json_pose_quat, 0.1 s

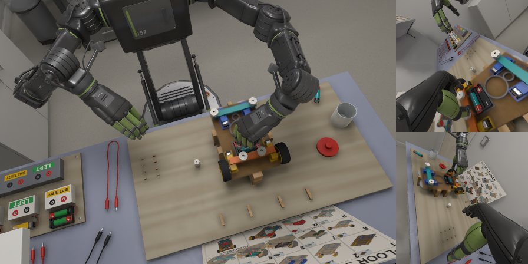R 491 -138 1060, 0 0 -100, 71 70 0, 96, tips 15 -12 123, 21 106 124, 4 106 125, -13 107 122, -28 104 102. L 624 182 989, 14 -4 -99, 1 100 -4, 28, tips 15 -17 125, 16 -77 126, 6 -43 74, -10 -40 66, -22 -39 60. Base. Camera 930 26 1712, -46 2 -89, 26 96 -11
{"right": {"position": [0.491, -0.138, 1.060], "rotation": [0.000, -0.386, -0.923, 0.002], "gripper": 0.096, "thumb": [0.015, -0.012, 0.123], "index": [0.021, 0.106, 0.124], "middle": [0.004, 0.106, 0.125], "ring": [-0.013, 0.107, 0.122], "little": [-0.028, 0.104, 0.102]}, "left": {"position": [0.624, 0.182, 0.989], "rotation": [0.072, 0.002, 0.997, -0.019], "gripper": 0.028, "thumb": [0.015, -0.017, 0.125], "index": [0.016, -0.077, 0.126], "middle": [0.006, -0.043, 0.074], "ring": [-0.010, -0.040, 0.066], "little": [-0.022, -0.039, 0.060]}, "base": [0.000, 0.000, 0.000]}

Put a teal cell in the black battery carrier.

{"left": {"position": [0.623, 0.181, 0.964], "thumb": [0.016, -0.017, 0.124], "index": [0.016, -0.076, 0.126], "little": [-0.022, -0.039, 0.059]}}
